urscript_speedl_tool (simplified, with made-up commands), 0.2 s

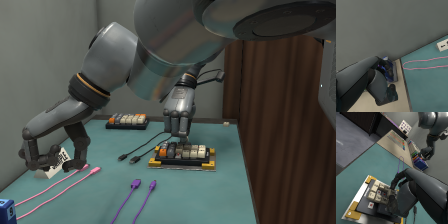R 36 294 818, -1 100 -1, -32 -1 -95, 4, tips 17 31 107, 25 59 109, 6 44 66, -13 41 59. L -184 239 517, -1 100 0, 99 1 16, 9, tips 17 -28 108, 26 -64 109, 6 -44 74, -13 -40 67. Camera 348, 0 26 97, 100 0 0

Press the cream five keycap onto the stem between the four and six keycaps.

right: speedl(in_tool([0.024, 0.014, 0.043, -0.04, -0.02, -0.12]), a=5)
right: rq_move(255)
right: set_thumb([0.000, 0.000, 0.000])
right: set_index([0.000, 0.000, 0.000])
right: set_middle([0.000, 0.000, 0.000])
right: set_ring([0.000, 0.000, 0.000])
left: speedl(in_tool([0.000, 0.000, 0.000, 0.00, 0.00, 0.00]), a=5)
left: rq_move(231)
left: set_thumb([0.000, 0.000, 0.000])
left: set_index([0.000, 0.000, 0.000])
left: set_middle([0.000, 0.000, 0.000])
left: set_ring([0.000, 0.000, 0.000])
